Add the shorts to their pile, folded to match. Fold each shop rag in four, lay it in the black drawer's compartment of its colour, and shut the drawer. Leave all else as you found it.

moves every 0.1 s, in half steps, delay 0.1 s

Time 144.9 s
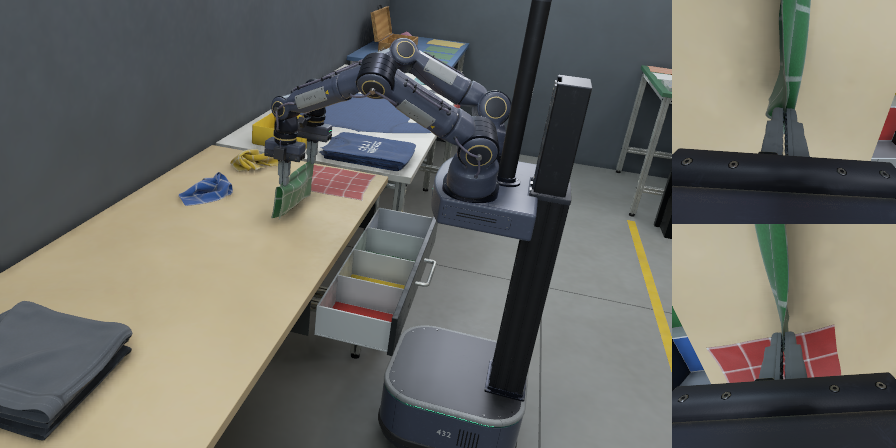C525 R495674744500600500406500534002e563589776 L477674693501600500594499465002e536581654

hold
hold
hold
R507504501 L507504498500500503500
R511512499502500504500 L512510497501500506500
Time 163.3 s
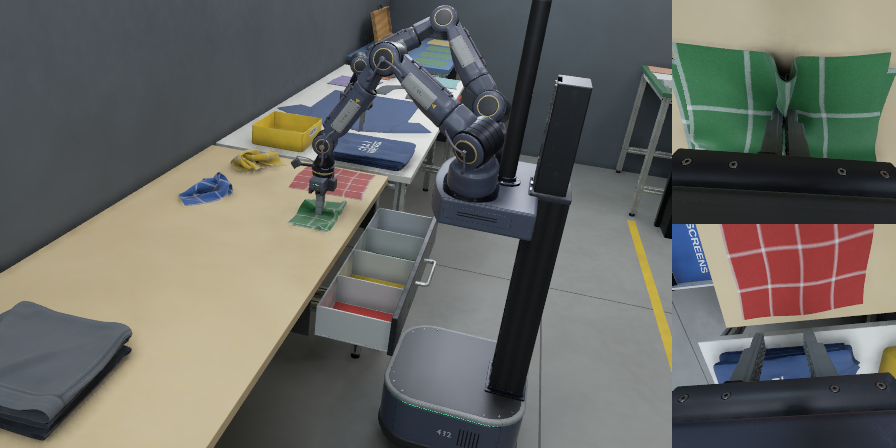C525 R530662808500600501404500529041e598564807 L505704711499600501529499596003e546579702

hold
L502506497500500500490
hold
L502504497
hold
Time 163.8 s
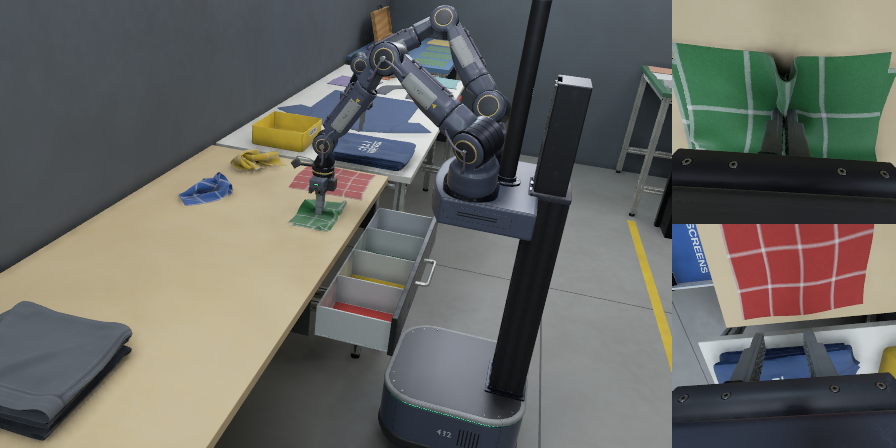C525 R530662808500600500404500529041e598564807 L505704711499600500529500596003e546579703

hold
L501494498
L504486498
L504478498
L504470498
L501466498
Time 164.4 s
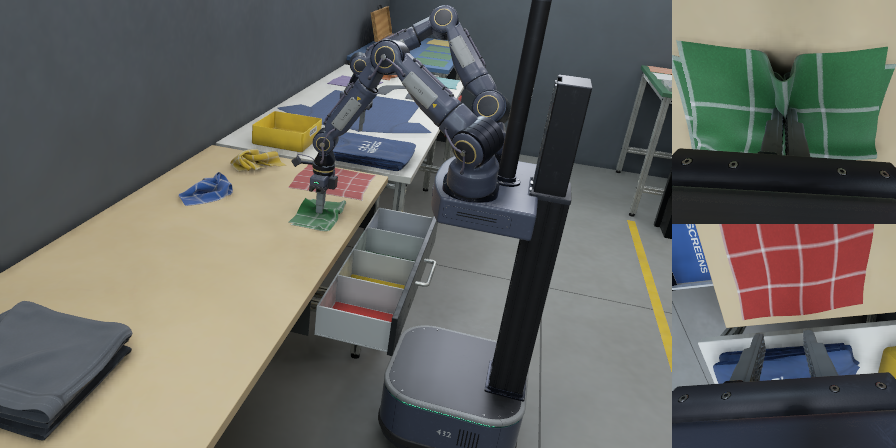C525 R530662808500600501404500529041e598564807 L506701711499600500529500596003e548576702

L502464497
L502464497
L504462498
L503462500501500498500
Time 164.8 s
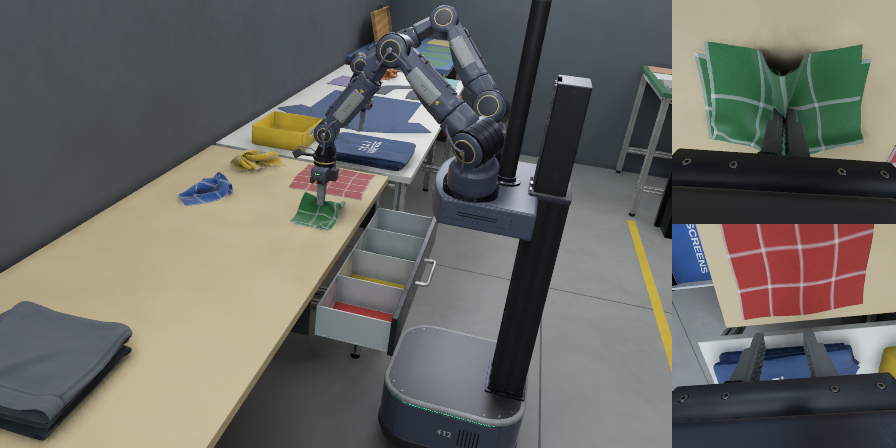C525 R530662808500600501404500529041e598564807 L506694711499600500529500596003e551571701

L503464500
L502464497
L504464498
L504464498
